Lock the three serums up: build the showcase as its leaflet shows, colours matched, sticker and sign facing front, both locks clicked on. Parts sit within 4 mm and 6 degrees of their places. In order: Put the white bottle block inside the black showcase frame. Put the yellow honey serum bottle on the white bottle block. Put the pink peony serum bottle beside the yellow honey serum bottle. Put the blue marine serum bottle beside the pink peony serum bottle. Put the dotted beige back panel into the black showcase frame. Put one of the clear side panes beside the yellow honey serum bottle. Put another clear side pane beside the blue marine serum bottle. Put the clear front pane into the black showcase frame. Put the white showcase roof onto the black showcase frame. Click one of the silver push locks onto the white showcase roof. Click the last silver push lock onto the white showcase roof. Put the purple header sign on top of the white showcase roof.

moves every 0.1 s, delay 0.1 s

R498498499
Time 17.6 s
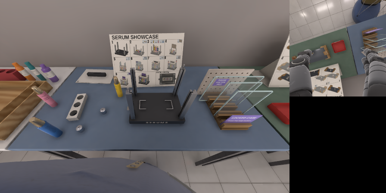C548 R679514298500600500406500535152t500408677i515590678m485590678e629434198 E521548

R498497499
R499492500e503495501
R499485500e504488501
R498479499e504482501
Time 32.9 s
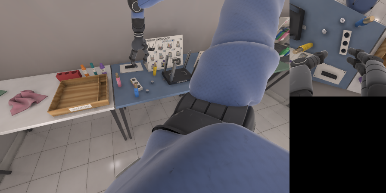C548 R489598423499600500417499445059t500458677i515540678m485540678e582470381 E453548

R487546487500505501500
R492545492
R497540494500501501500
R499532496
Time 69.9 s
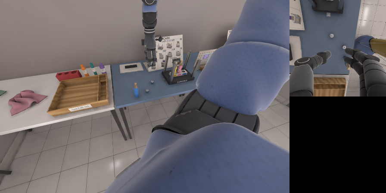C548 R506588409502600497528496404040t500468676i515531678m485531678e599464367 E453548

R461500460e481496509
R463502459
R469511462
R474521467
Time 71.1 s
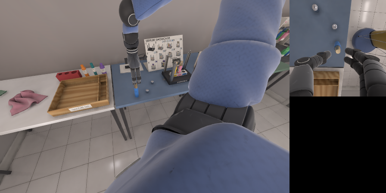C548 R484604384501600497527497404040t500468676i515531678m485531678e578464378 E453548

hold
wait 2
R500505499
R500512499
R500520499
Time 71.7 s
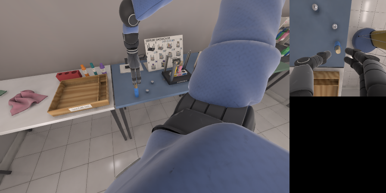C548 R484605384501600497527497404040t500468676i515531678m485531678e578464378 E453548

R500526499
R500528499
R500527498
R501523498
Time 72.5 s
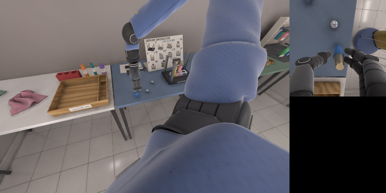C548 R484625384501600497527497404032t500472677i515527678m485527678e571473388 E453548

Rt500508497i500494498m500494498
Rt500515494i500490496m500489496
Rt500519493i500486495m500486495
R500497498t500518493i500486495m500486495
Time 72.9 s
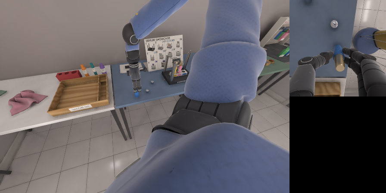C548 R484625384501600497527497404021t500478676i515522678m485522678e571474388 E453548

R500491498t500519493i500484495m500484495
R500482499t500519492
R501468501i500484494m500484494
R504456504t500520492m500483494
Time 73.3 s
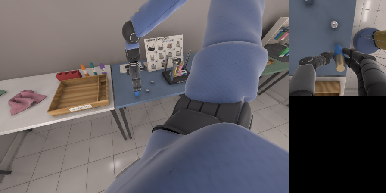C548 R484622384501600497527497404020t500479676i515521678m485522678e572472386 E453548

R510451509
R515451515
R522457523
R528465529
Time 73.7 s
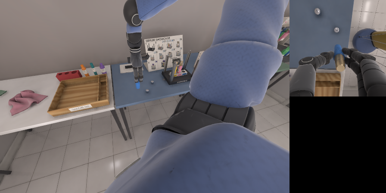C548 R488602389500600497527497404020t500479676i515521678m485521678e585465376 E453548

R534473533
R538480535
R540485535
R541487534500500498500
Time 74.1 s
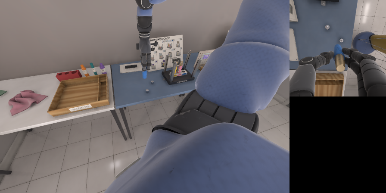C548 R502590403500600496527497404020t500479676i515521678m485521678e599466368 E453548

R543488532
R544489532
R545489530500500499500
R546488529
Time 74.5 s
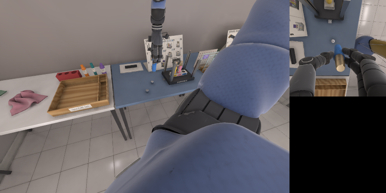C548 R520585418500600496527496404020t500479676i515521678m485521678e608467362 E453548

R547488528
R548488527
R548488525
R549488524e501493491
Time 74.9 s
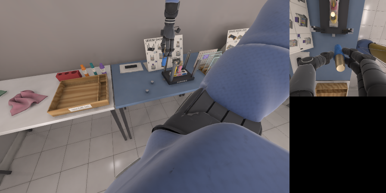C548 R540581431500600495527495404020t500479676i515521678m485521678e614467357 E453548

R550488522
R551488521500500498500
R552490519
R552493518
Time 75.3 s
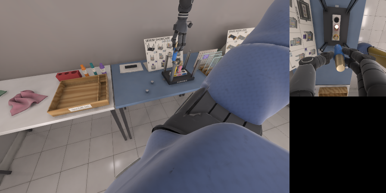C548 R562576441500600495527495404020t500479676i515521678m485521678e616464352 E453548

R552501516
R550511514
R541527511
R529541507
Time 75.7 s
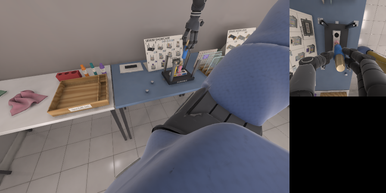C548 R584578449500600494527494404020t500479676i515521678m485521678e618465350 E453548

R517549503
R507548500
R502542498
R500533497
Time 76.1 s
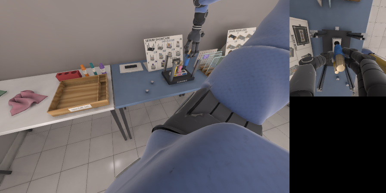C548 R592600451501600494527494404020t500479676i515521678m485521678e624477356 E453548

R500522498
R500513498
R500505498
hold
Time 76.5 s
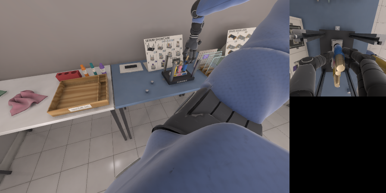C548 R592609451502600494527494404020t500479676i515521678m485521678e625480358 E453548

hold
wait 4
R500498499
R500499500501500501500
R500501499
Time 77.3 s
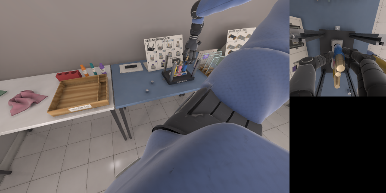C548 R592609452502600495527494404020t500479676i515521678m485521678e625481358 E453548

R500503498501500501500
R500503499
R500503499
R500504498
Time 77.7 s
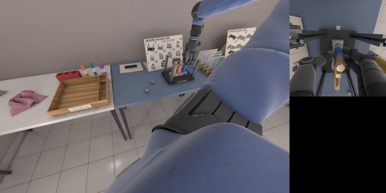C548 R592611452500600496527496404020t500479676i515521678m485521678e627482358 E453548

R499504498
R499503499
R500503499
R500503498
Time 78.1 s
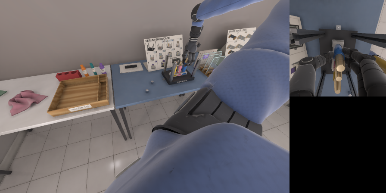C548 R592614452500600496527496404020t500479676i515521678m485521678e627483358 E453548

R500503498
R500503498
R500503499
R500503499
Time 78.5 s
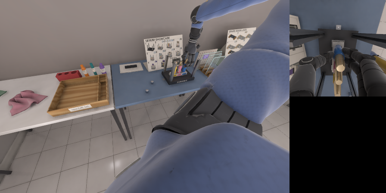C548 R592616452500600496527496404020t500479676i515521678m485521678e627485359 E453548

R500504498
R500504498
R500503499
R500498498
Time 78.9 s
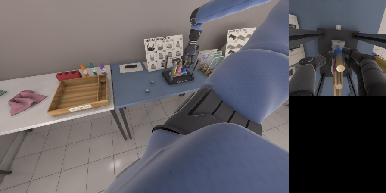C548 R592618452500600496527496404019t500479676i515521677m485521678e628486360 E453548

hold
hold
hold
hold
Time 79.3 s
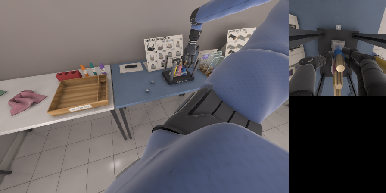C548 R592618452500600496527496404020t500479676i515521677m485521678e628486360 E453548

hold
Rt500513495i500489497m500488496
Rt500504499i500497499m500496499
Rt500499500i500501500m500501500
Rt500498500i500502500m500502500
R500499499t500497500i500503500m500503500
Rt500496500i500504500m500504500
Rt500492500i500508500m500508500
Ri500506500
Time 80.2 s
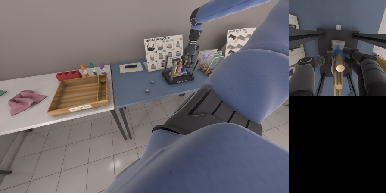C548 R592618452500600496527496404027t500475676i515525678m485525678e628486360 E453548

Rm500504500
hold
hold
hold
R500491499
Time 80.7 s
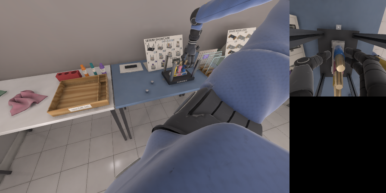C548 R592618452500600496527496404040t500468676i515530678m485531678e628486360 E453548

R500482499
R500468498
R500456498t500503500i500496500m500496500
R501448499t500511500i500488500m500488500
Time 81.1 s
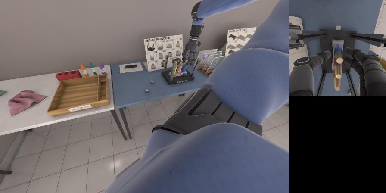C548 R592609452500600496527496404040t500468676i515530678m485531678e627482357 E453548

R504446502
R513451508t500507500i500494500m500493500
R524458515499500500500t500505499i500496499m500496499
R535471522t500502500i500497500m500497500
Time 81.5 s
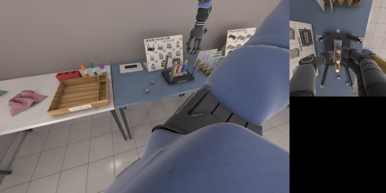C548 R596587455500600496527496404019t500478676i515520678m485520678e622471353 E453548

R541483526t500504499i500496499m500496499
R545492527500500499500t500510496i500491497m500491497
R545495528t500501500i500499500m500499500
R546495528500500499500t500505499i500496499m500496499
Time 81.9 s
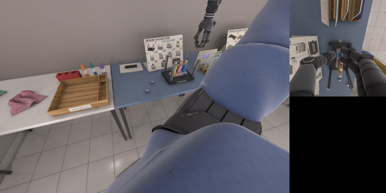C548 R617580468500600495527495404005t500486674i515513676m485514676e612470361 E453548

R545496527t500496502i500502501m500503501
R540497524t500502500i500498500m500498500e482525536
R536497521t500496502i500503501m500503501e483528535
R534497519501500498500i500503501e481528535
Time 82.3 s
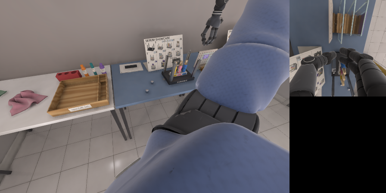C548 R634579480500600494527494404007t500485675i515514677m485514677e604477373 E453548

R532497518m500503501e478528535
R530497518e476528534
R530502518e480532532
R532512518500500499500e488541530
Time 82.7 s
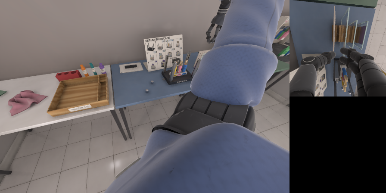C548 R646579488501600494527494404012t500482676i515517678m485517678e597484383 E453548

R530521516e498543524
R519527509e506534514
R509526502
R501517498
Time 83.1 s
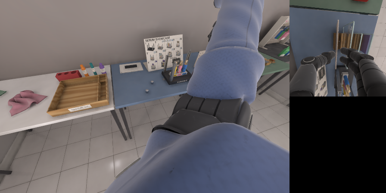C549 R657589494501600492527492404012t500482676i515517678m485517678e594496391 E453548

R498510497
R498504498
hold
hold
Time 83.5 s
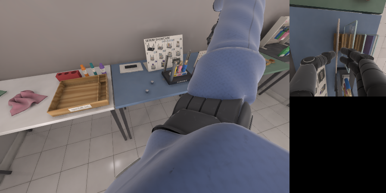C548 R657593495501600494527493404012t500482676i515517678m485517678e596498391 E453548

hold
hold
hold
R499497497
hold
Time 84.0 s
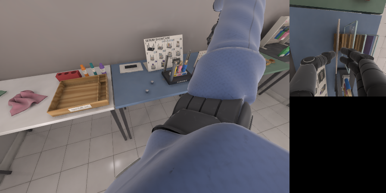C549 R657593494502600494527493404012t500482676i515517678m485517678e596498391 E453548

R499498497
hold
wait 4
R500503497
R500508497
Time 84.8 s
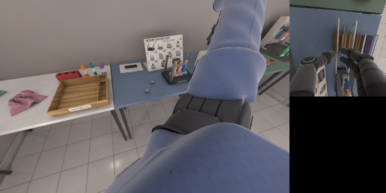C549 R657593494502600494527494404012t500482676i515517678m485517678e596497390 E453548

R500513497
R499515498
R499515497
R499512497t500504500i500497500m500497500
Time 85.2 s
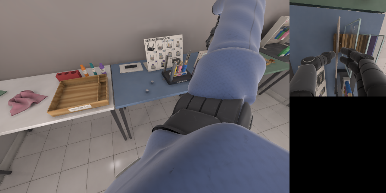C549 R657600494502600493527493404012t500482676i515517678m485517678e598499391 E453548

R499506497t500505500i500496500m500496500
R499501498m500496500
R499499498t500505500i500496500m500496500
Rt500505500i500496500m500496500
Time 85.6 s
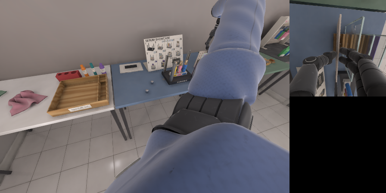C549 R657603494502600494527493404004t500486676i515513678m485513678e599501391 E453548

Rt500505500i500496500m500495500
Rt500503498i500498499m500498499
Rt500511494i500492496m500492496
Rt500518490i500486493m500486493
Rt500521489i500484493m500484493
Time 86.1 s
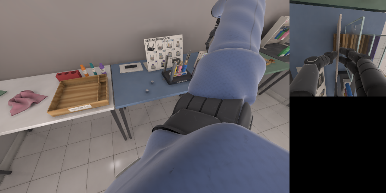C548 R657603494502600494527493404000t500489676i515511678m485512678e599501391 E453548

hold
hold
R499491498
R499482498
R499471498
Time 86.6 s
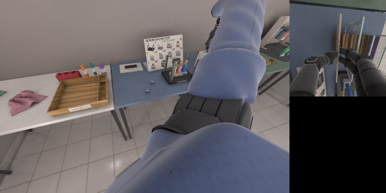C549 R657602494502600494527493404000t500490676i515511677m485511677e599500390 E453548

R499463497500499500500
R499458497
R496457498
R489456499e485501508
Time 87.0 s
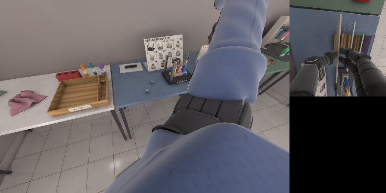C549 R657588494502600494528494404000t500490676i515511677m485511677e595494389 E453548

R480454499e482496507
R468460498e479489504
R458467497
R452475495
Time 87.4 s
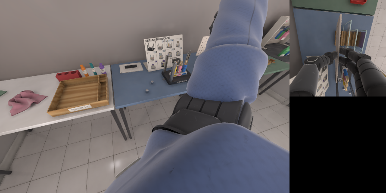C549 R649570494502600494528494404000t500490676i515511677m485511677e588485388 E453548

R451480493
R451482491
R451481489
R451481485
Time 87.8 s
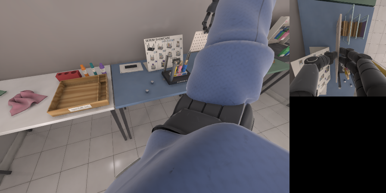C549 R628561492502600494528494404000t500490676i515511677m485511677e580471382 E453548

R452480482
R453480480
R455481478e495484487
R456481475e498485485
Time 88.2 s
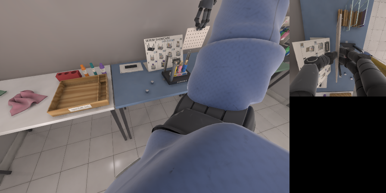C548 R607553486503600494528494404000t500490676i515511677m485511677e576458372 E453548

R457482473
R458481471
R459483469e507490485
R463491469e516496487
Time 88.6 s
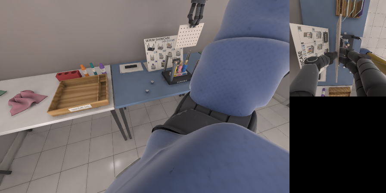C548 R588546475503600494528494404000t500490676i515511677m485511677e577447361 E453548

R469503471e517500490
R481516481e515507499
R491523491e514512507
R498520497e510512510
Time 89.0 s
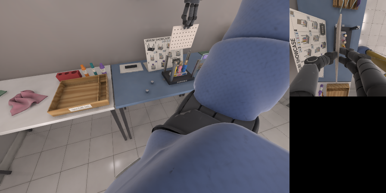C548 R574548464502600494528494404000t500490676i515511677m485511677e587447355 E453548

R499512498e506510508
R500503497
hold
R500497497
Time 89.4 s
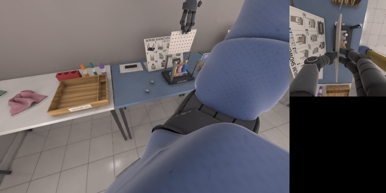C549 R574554463502600494528493404000t500490676i515511677m485511677e588448355 E453548

hold
R500499499
hold
R500498499
